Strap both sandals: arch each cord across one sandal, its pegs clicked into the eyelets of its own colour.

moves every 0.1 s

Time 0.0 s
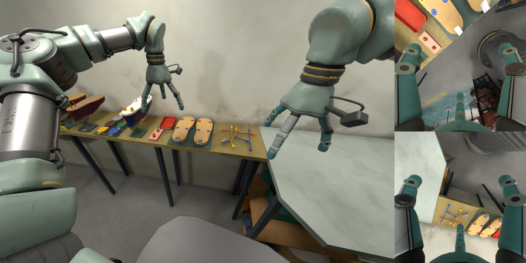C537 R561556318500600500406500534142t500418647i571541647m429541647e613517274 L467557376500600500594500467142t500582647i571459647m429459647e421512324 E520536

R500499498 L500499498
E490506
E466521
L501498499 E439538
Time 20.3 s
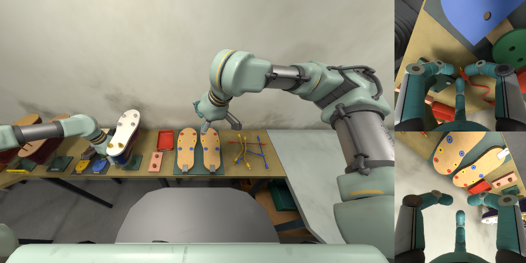C549 R510585338482592536405492471029t500477633i519512633m481512633e589543321 L408645334517599501407516533020t500517631i516491633m484490633e369553279 E500549

Lt500503501i496503500m504503500
L500502499i495502500m504503500
Li495502500m503504500
Li495502500m503504501
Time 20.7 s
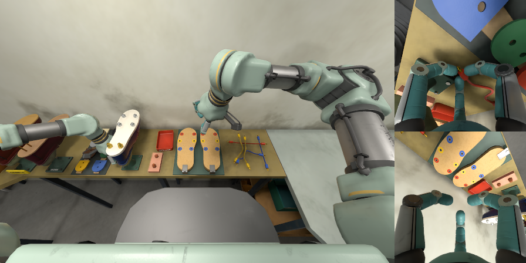C549 R510585338482592536405492471029t500477633i519512633m481512633e589543321 L409646335517599500408516536014t500517631i511493633m488491632e369554280 E500549

Li495503500m504504500
L497499498500500500500i500500499
R500499499500499500500 L490491498503499499500i500500499m505504499
R500500500 L482480499507497498500t500499501i497502498m502503498
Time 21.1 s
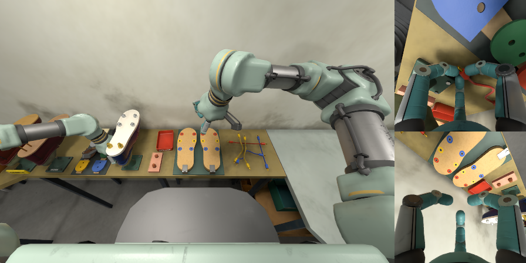C549 R510585338482592536405492471029t500477633i519512633m481512633e589543320 L408645335517599501408516537012t500518632i510494633m490493634e369554278 E500549

R501501500501498500500 L474466499511496496500t500496499i494504497m504503496
R501501500501498499500 L470454499514495495500t500493497i491505495m506504494
R502501501501497499500 L469448497515495495500i493504496
R502502502501497499500 L470444498516495495500t500495498i497503498m503503498
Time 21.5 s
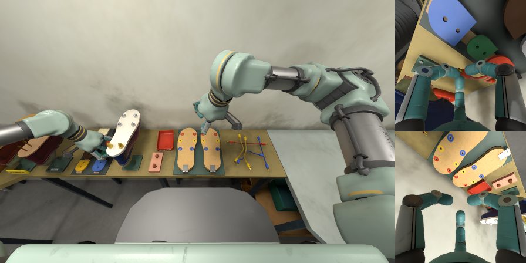C549 R510586339482592536405494468029t500477633i519512633m481512633e590544320 L398631335522596518407515534007t500518632i506495632m492494632e362551261 E500549

R502503503501496499500 L472443498516497495500
R502504504501495498500 L476441498516498495500i497504497
R501504504501494497500 L483439498516500495500t500494497i496504497m504504497
R501505504502493497500 L491441497515502495500t500494496i495505496m505505496
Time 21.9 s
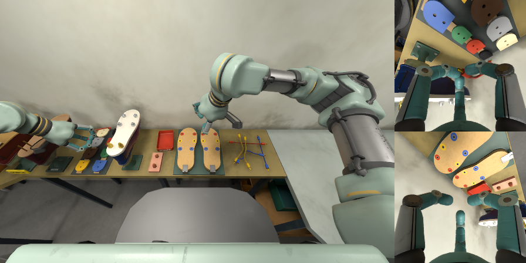C549 R510587340482592536407496462029t500477633i519512633m481512633e590546321 L388609335527589537407514534007t500518633i506495632m492494632e358552244 E500549

R501503502501494498500 L497459497510502497500
L500480498
hold
R501499500 Lt500493496m504505496
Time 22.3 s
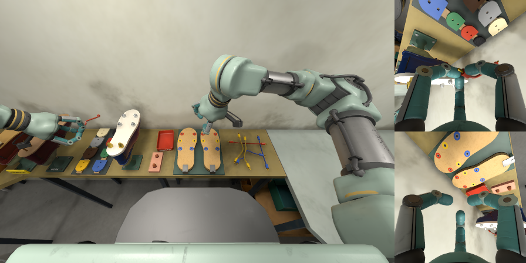C549 R510589341481592535409498458029t500477633i519512633m481512633e590548321 L388599335530584545408513537007t500518633i506495632m492494632e358552239 E500549

Lt500495497i497504497m502504498
hold
hold
hold
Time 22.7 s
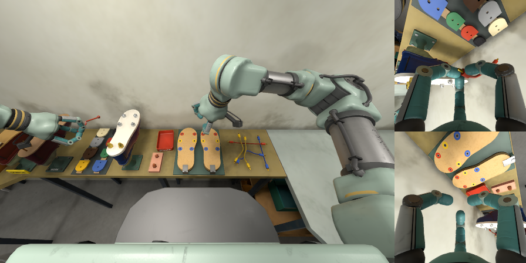C549 R510589341481592535409498458029t500477633i519512633m481512633e590548321 L388599335530584544408513537007t500518633i506495632m492494632e358552239 E500549

L502498498
hold
hold
hold
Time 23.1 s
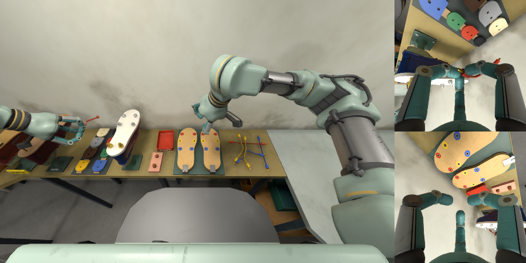C549 R510589341481592535409498458029t500477633i519512633m481512633e590548321 L388599335530584544408513537007t500518633i506495632m492494632e358552239 E500549

hold
hold
R500497500501499500500 L502487499500502499500
R499495502501497500500 L505474499500504499500
